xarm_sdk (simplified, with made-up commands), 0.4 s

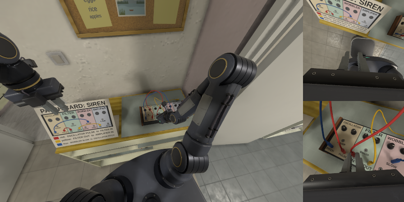R 382 -226 97, 62 21 -76, 30 -95 -1, 9. L 375 205 430, 0 0 -100, 0 -100 0, 22. Base. Camera 42 -30 745, 58 -24 -77, -39 -92 0
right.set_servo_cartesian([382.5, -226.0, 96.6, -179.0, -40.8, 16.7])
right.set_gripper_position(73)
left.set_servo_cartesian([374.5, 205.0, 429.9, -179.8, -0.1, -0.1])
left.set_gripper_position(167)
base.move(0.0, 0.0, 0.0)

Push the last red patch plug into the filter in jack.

right.set_servo_cartesian([383.2, -226.4, 86.6, -179.0, -40.9, 16.7])
right.set_gripper_position(3)
left.set_servo_cartesian([374.1, 205.2, 430.1, -179.8, -0.1, -0.1])
base.move(-0.1, -0.1, 0.0)
